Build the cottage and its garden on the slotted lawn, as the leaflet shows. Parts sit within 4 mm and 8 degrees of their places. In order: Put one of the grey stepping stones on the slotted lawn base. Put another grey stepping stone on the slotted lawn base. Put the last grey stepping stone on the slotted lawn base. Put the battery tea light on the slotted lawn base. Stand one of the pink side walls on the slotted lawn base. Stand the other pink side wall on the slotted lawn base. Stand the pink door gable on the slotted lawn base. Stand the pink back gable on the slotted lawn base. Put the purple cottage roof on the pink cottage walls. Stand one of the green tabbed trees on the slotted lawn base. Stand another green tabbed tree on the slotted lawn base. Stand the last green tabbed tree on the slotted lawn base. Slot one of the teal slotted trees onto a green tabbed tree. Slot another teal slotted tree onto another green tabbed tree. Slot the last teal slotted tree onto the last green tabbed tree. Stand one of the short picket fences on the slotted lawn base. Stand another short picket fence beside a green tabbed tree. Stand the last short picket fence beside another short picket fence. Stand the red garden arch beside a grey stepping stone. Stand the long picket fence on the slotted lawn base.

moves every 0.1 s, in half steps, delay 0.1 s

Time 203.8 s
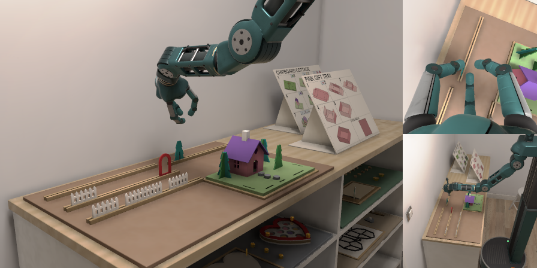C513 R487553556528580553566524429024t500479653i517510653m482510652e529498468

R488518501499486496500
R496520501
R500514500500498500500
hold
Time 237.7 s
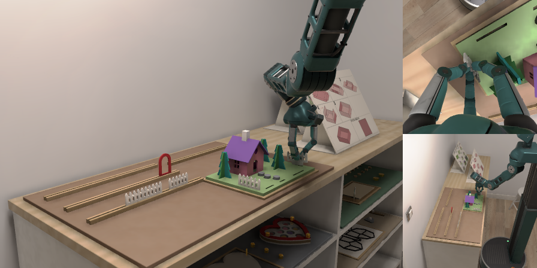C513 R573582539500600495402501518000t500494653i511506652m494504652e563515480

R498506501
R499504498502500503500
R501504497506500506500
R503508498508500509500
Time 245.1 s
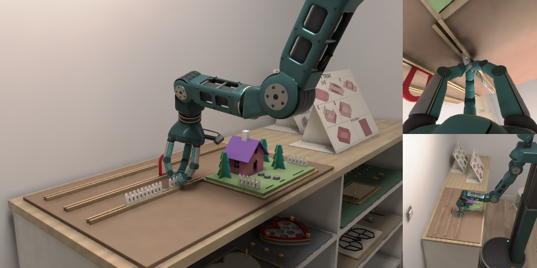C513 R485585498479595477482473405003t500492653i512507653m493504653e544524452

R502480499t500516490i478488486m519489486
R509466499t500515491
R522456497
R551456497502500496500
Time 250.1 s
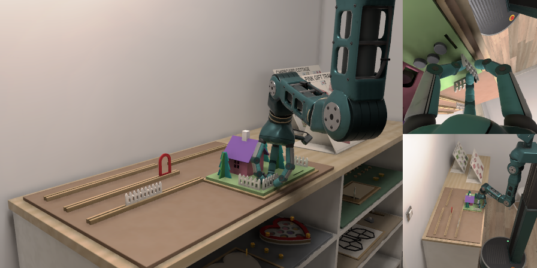C513 R544585494482595474483471406022t500482651i517510653m482510653e570531429

Rt500489503
hold
Rt500490503
Rt500490504
hold
Rt500490504
R499500503
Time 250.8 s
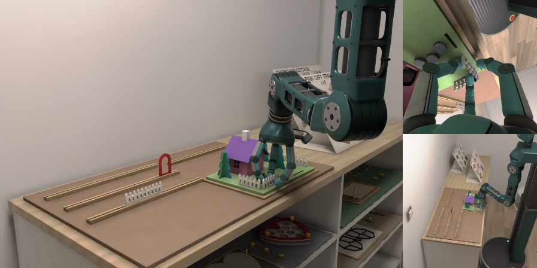C513 R544584494482595474483471406030t500477651i520512652m480512652e570531429

R499488503
R499472503t500490503
R499450503t500498501
R492436503t500506498
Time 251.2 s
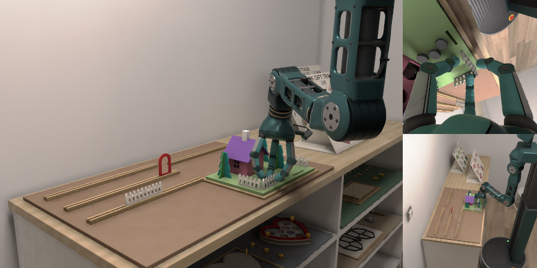C513 R544581494483595474483471406036t500468655i520512652m480512652e569531429

R474438508502500499500t500508498
R451448516505500497500t500509498i497498500m503499500
R424458530508500494500t500505498i497498499m503498499
R406466537510500493500t500502499i499500500m500500501
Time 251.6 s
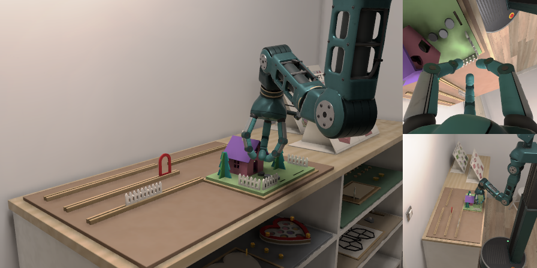C513 R539569496483596477482474405030t500476653i520511652m480511652e567531435

R398476538510500493500t500502499i498499499m502499499
R396482536510502493500t500508498i490495496m510494496
R395486537510502493500t500499501i501500501m501500500
R395490537512500492500t500499500i500500501m501500500
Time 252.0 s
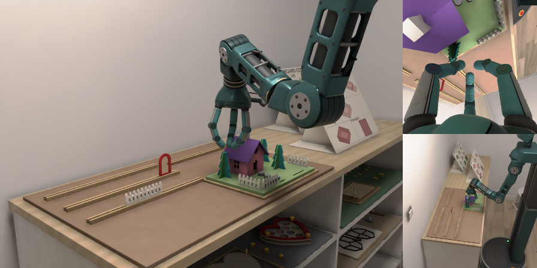C513 R516563505490598485480483404016t500482651i513508650m487508650e557528447

R396494539512500492500t500498501i504502502m496503502
R396498539513500494500
R396504539511500495500t500500501
R399508537511500495500
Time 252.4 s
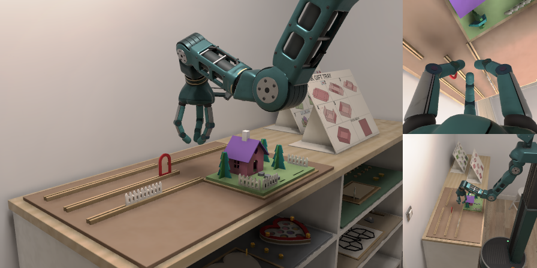C513 R496562513495600492479491403022t500480652i517510652m484509652e541522457

R410510532511500495500
R427516525509500496500
R453522517506500498500
R477524508
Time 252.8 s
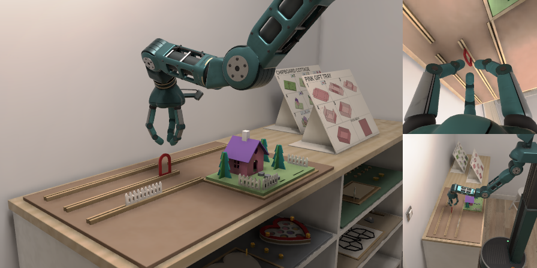C513 R476565521500600499479499402023t500480653i517510652m483510652e526511463

R493518504
R500510500
R500506500
R500504500
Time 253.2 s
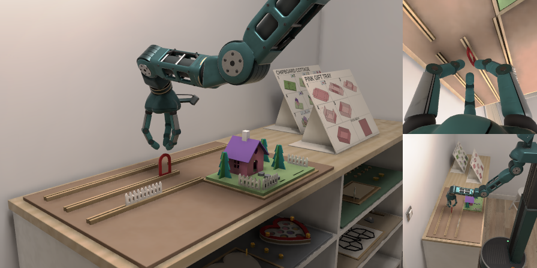C513 R474568522499600500479500402023t500480653i517510652m483510652e523509465

hold
hold
R502506499
R501514497
R501524497
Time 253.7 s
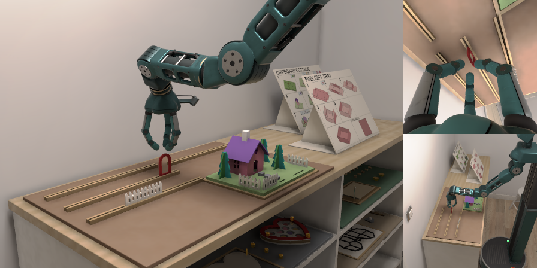C513 R474568522499600500479500402023t500480653i517510652m483510652e523509465

R500526500t500503500i498499500m502499500
R498522501t500505500i496498500m504498500
R498514501502500499500t500505500
R500508500t500505500i496498500m504498500
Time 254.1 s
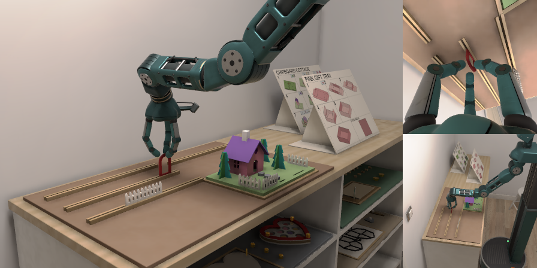C513 R474573521499600500479499402021t500481653i516509652m484509652e523509465

Rt500505500i496498500m504498500
Rt500505500i496498500m504498500
Rt500505500i496498500m504498500
Rt500501500i499500500m504498500
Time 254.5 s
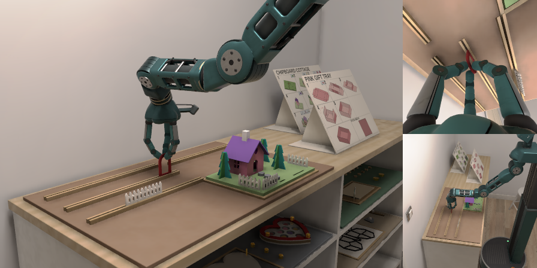C513 R474575521500600500479500402008t500488653i511507653m489507652e523508465

Rm505497500
Ri500500499m505497499
Rt500502499i497498499m502499499
Rt500508496i489494494m509495494
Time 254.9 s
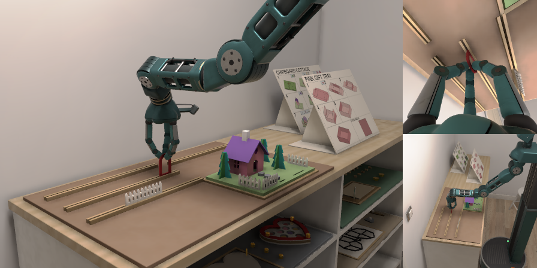C513 R474575521500600500479500402006t500489653i512507653m492505653e523508465

Rt500514493i482490489m515491489
Rt500516491i478488486m520489486
hold
hold
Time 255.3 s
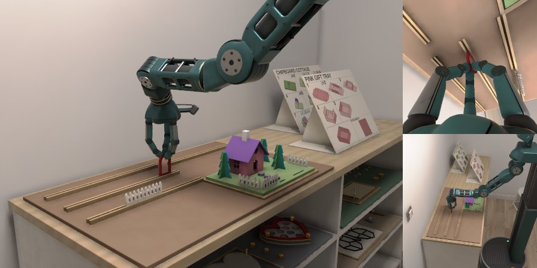C513 R474575521500600500479500402001t500493652i510506652m494504652e523508465

R500490500
R500478500
R504460499
R511446498
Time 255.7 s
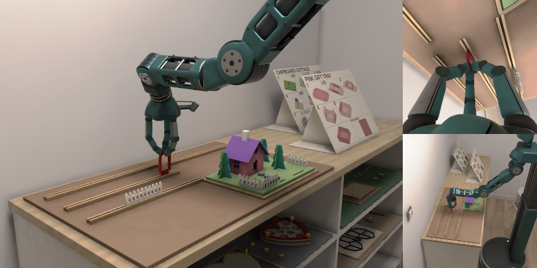C513 R474572521500600500479500402000t500493651i510506652m494503652e523509465

R532434493
R554428490499500498500
R576434485
R590446483496500498500
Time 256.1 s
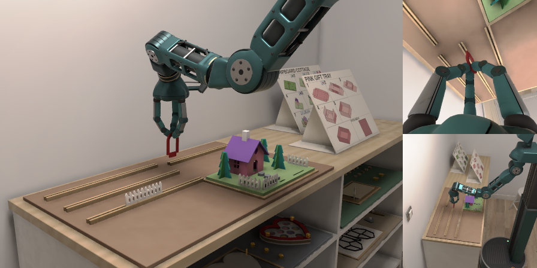C513 R482557520500600500479500402000t500493651i510506652m494503652e528513462

R599462482
R603472481
R606482479498502497500
R608488481
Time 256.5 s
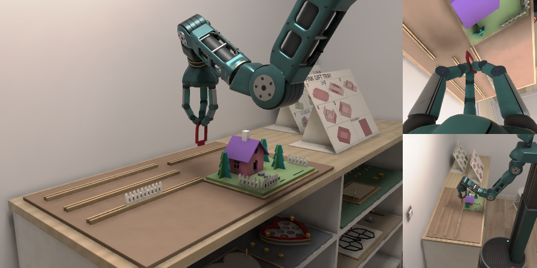C513 R503549515500600499479499402000t500493651i510506652m494503652e540521458

R608494481498500497500
R606500479
R606506479498500497500
R605512480498500497500
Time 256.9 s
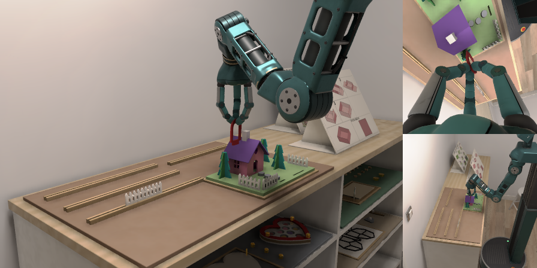C513 R526549511501600498479498402000t500493651i510506652m494503652e553526451

R603518481498500497500
R599526482
R585536483
R564546488
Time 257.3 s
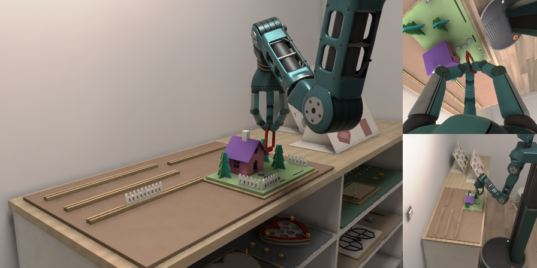C513 R547553506503600497479497402000t500493651i510506652m494503652e564530441

R536556493501500497500
R512562497
R502556499
R500542500
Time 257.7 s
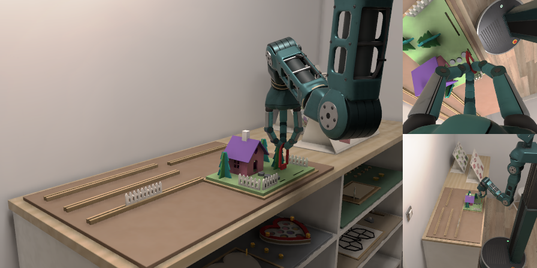C513 R554565505504600496479497402000t500493651i510506652m494503652e569531432

R500526500500500500500
R500514500
R500506500
hold
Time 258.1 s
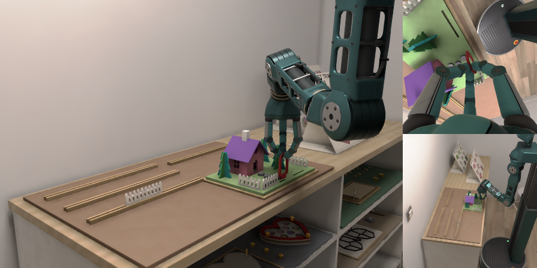C513 R554570505504600496479497402000t500493651i510506652m494503652e569531430

R500502500
hold
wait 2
R498500501
R499502503
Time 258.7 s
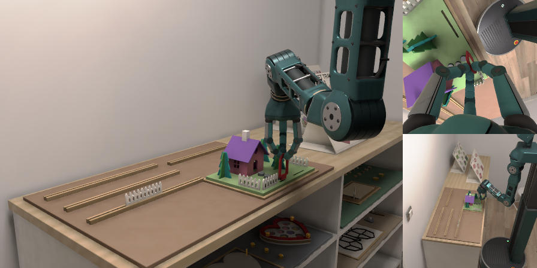C513 R554571505504600497479497402000t500493651i510506652m494503652e569531430

R499504503
R498504501
R500506500
R500508500
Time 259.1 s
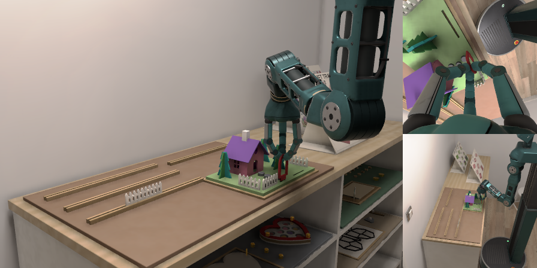C513 R554571505504600497479497402000t500493651i510506652m494503652e569531430

R500510500
R500510500
R500510500
R500510500
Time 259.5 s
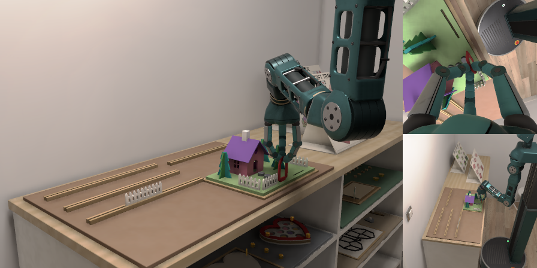C513 R554573505504600497479497402000t500493651i510506652m494503652e569531429

R500508500
R500504500500498500500
hold
hold
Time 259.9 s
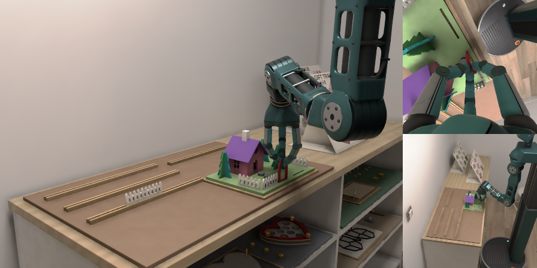C513 R554574505504600497479498402000t500493651i510506652m494503651e570531429

R500500500t500510494i484491490m514492490
Rt500504498i494497497m505497497
Rt500499500i501500500m499500500
Rt500499500
Rt500498500i501501500m499501500
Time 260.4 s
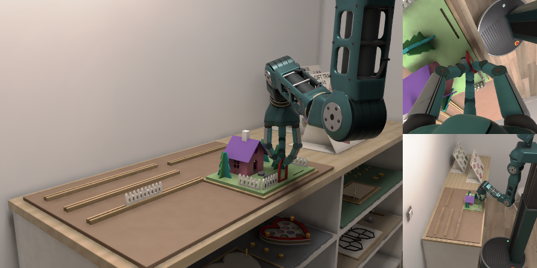C513 R554574505504600497480497402003t500492652i511507653m493504652e570531429

Rt500498500m498501500
Rt500494500i504502499m494503500
Rt500493500i506503499m491505500
Rt500494501i505503500m493504501
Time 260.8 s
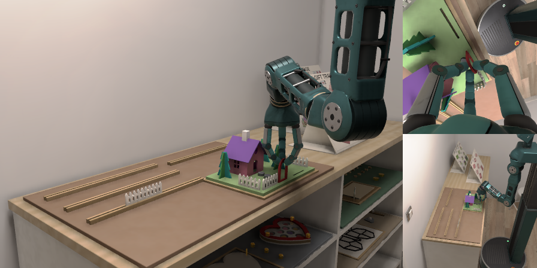C513 R554574505504600496480497402011t500487652i514508652m489506652e570531429

R500490500t500496501i501501501
R499480498
R484474494i498499500
R465474487
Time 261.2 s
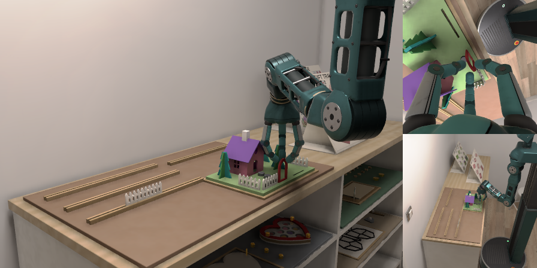C513 R554572505504600497480497402021t500482653i517510653m484509653e569531429

R441476480
R420482474501500502500t500499500i501500500m499501500
R408488471t500498500
R403492467
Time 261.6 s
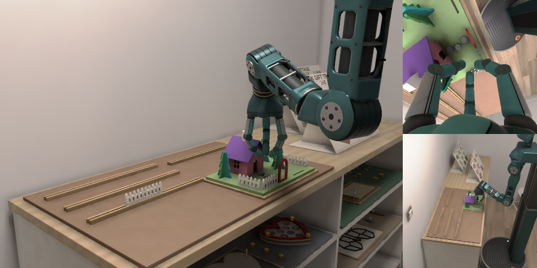C513 R540567500503600498480498402021t500481653i516509653m483510653e568531432

R400494466499502503500
R400498466
R400500466499500503500
R400500466
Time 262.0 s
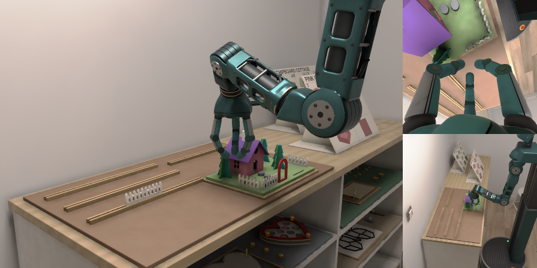C513 R521566494502600498479499402023t500480653i517510653m483510653e562530437

R401502468501500502500
R401504468
R402508465
R400508466499500503500
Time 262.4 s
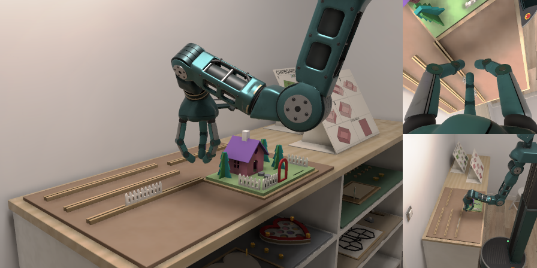C513 R497567487502600499479499402023t500480653i517510653m483510653e550528441

R403510467
R403514467502500503500
R411518471
R423522475
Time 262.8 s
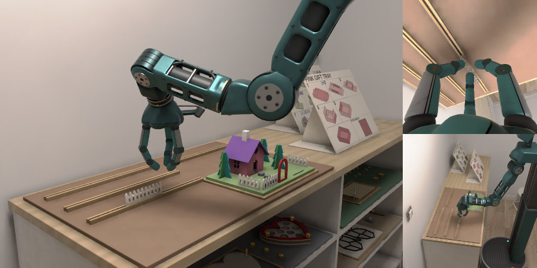C513 R478569481501600500479500402023t500480653i517510653m483510653e535523442

R447524483
R471526488
R488520496
R497512499
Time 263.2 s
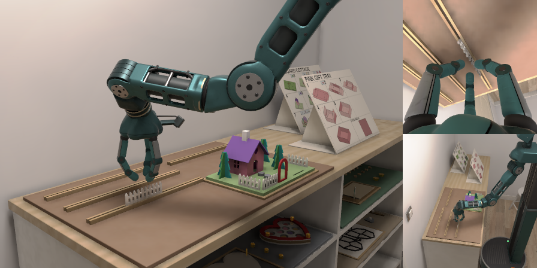C513 R466575476501600500479500402023t500480653i517510653m483510653e526518442

R500506500
hold
R500502500
hold
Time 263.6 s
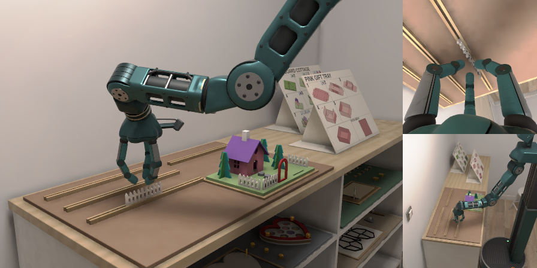C513 R466576476500600500479500402023t500480653i517510653m483510653e525518442

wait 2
R500508500
R500518500
R500530500
R498534501t500503500i497498500m503498500
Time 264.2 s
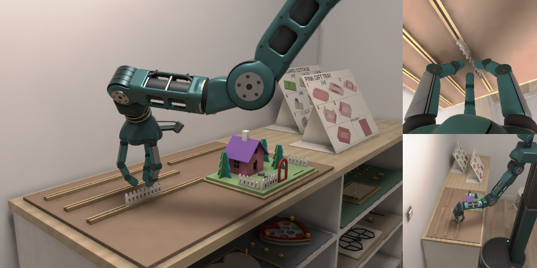C513 R466578476500600500479500402023t500480653i517510653m483510653e525518442

R500530500t500506500i495497500m505497500
R500520500
R500510500t500506500i495497500m505497500
Rt500506500i495497500m505497500
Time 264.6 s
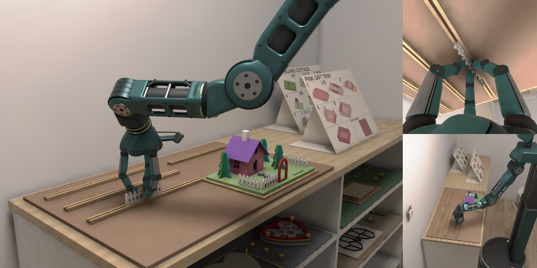C513 R465584477500600500479500402014t500485653i513508653m487508653e525517442

Rt500506500i495497500m505497500
Rt500501499i499499499m506497499
Rm506496499
Rt500508496i489494494m508495495
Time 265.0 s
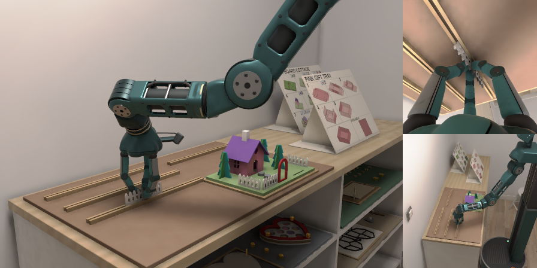C513 R465585477500600500479500402006t500490653i511506654m490505654e525517442

Rt500514493i481489489m515491489
R500490500t500517491i476486484m520489484
R503476501m519489486
R507458503
